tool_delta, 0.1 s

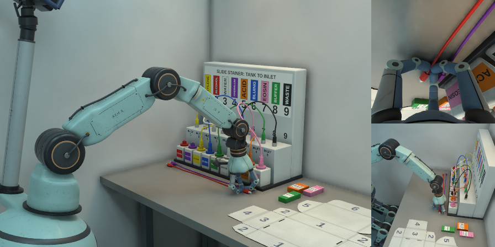R 212 610 1640, 14 99 8, 74 -16 65, 3, tips 0 -15 131, 2 2 132, -9 7 130. Base. Camera 610, 0 21 98, 100 0 0

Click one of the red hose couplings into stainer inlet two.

R500501492496500504497t500513493i483489483m514490488 B500500500
